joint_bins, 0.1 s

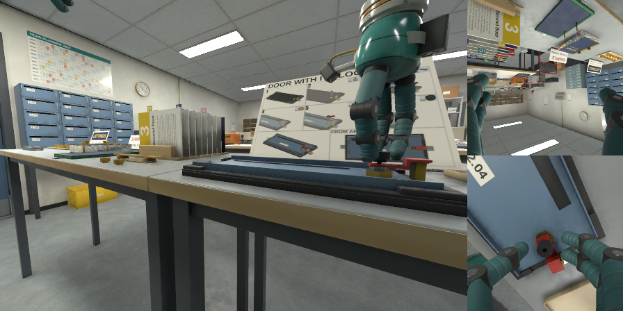R joints 137 42 -85 99 110 -85 107, 450 26 51, 1 1 -100, 93 -37 1, 38, tips 0 -28 145, 12 27 146, -12 27 146. L joints 167 34 51 126 88 98 -15, 206 578 335, 65 58 -50, -63 78 8, 126, tips 0 75 145, 12 -74 147, -12 -74 147. Torso joints 356. Base. Camera 166 53 61, 81 58 -9, 58 -81 0

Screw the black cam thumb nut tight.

125 129 131 127 126 126 106 80 128 128 128 128 128 128 128 128 128 128 128 128 128 128 128 128 255 128 128 128 128 128 128 128 128 128 128 128 128 128
